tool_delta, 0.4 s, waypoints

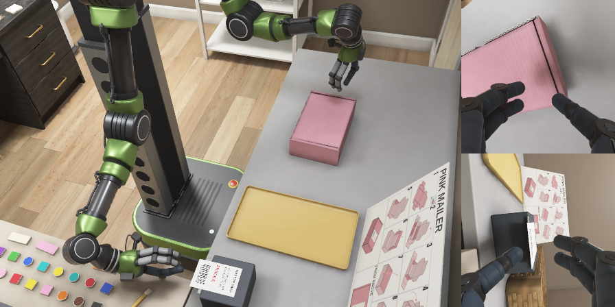R -227 1006 529, 100 2 -5, 2 -100 -1, 36, tips 0 -27 145, 12 26 146, -12 26 147. L 277 950 1117, -18 97 -15, 73 24 64, 32, tips 0 25 145, 12 -24 146, -12 -24 146. Base. Camera 1096, -7 75 66, 100 9 0

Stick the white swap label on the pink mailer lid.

R489488541498500499495t500503500i500498500m500497500 L500501500500500500499t500501500i500500500m500499500 B500500500
